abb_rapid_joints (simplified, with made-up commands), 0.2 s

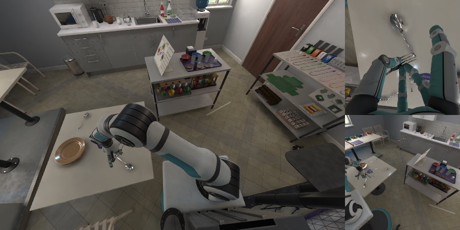R joints -65 51 88 0 41 7, 312 542 141, 0 0 -100, 53 84 0, 8, tips 0 -17 147, 90 -30 145, 7 8 147, -5 7 147, -90 -30 145. Torso joints 751. Base. Head -5 54. Camera 14 184 947, 59 -5 -81, -9 -100 0
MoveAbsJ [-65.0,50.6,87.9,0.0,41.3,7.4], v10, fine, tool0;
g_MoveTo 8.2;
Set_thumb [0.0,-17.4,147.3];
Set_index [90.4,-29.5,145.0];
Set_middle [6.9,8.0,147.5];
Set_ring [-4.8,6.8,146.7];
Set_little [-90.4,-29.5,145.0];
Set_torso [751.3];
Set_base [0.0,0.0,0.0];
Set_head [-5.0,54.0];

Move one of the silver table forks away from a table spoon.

MoveAbsJ [-64.1,51.0,87.2,-0.1,41.7,15.1], v60, fine, tool0;
g_MoveTo 0.0;
Set_thumb [0.0,5.3,132.9];
Set_index [90.2,-29.6,145.1];
Set_middle [-5.8,-7.5,134.8];
Set_ring [5.3,-8.0,134.2];
Set_little [-90.2,-29.6,145.1];
